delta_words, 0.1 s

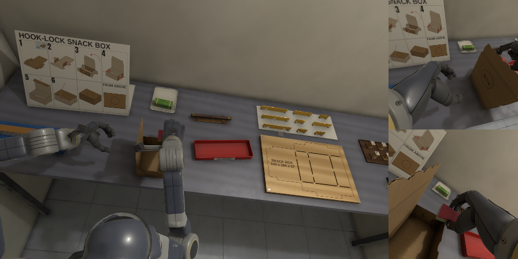R 14 780 500, -2 94 35, 5 -35 94, 32, tips 15 24 124, 24 70 125, 6 71 125, -10 40 64, -22 39 58. L -193 766 443, 59 81 -1, 6 -6 -100, 50, tips 15 -14 125, 24 -79 126, 6 -80 125, -10 -41 66, -21 -39 60. Base. Camera 884, 12 82 56, 99 -15 0

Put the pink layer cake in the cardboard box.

R right 2 down 1 near 28 tipaway 0 close 2t500502500i500499500m500500500r500500500l500500500 L right 0t500500500i500500500m500500500r500500500l500500500 B500500500
